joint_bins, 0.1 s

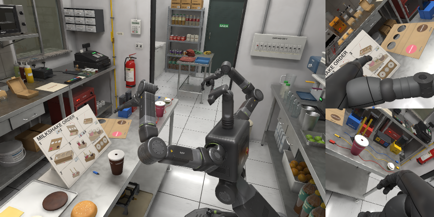R joints 40 108 13 101 109 -92 15, 352 -460 1149, 0 0 -100, 100 0 0, 58, tips 35 15 126, 23 89 127, 3 87 126, -10 39 69, -21 38 63. L joints 136 53 -81 94 90 -98 41, 496 275 1162, 0 0 -100, -100 0 0, 96, tips 116 6 58, 26 -141 100, 4 -153 102, -17 -145 97, -38 -124 84. Torso joints 180. Base. Camera -180 1072 1709, 47 -77 -42, -84 -54 4

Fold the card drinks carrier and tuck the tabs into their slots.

128 128 128 128 128 128 128 58 128 128 128 127 123 128 128 125 128 128 128 128 128 128 128 128 128 128 128 128 128 128 255 128 128 128 128 128 128 128 128 128 128 128 128 128 128 128 128 128 128 128
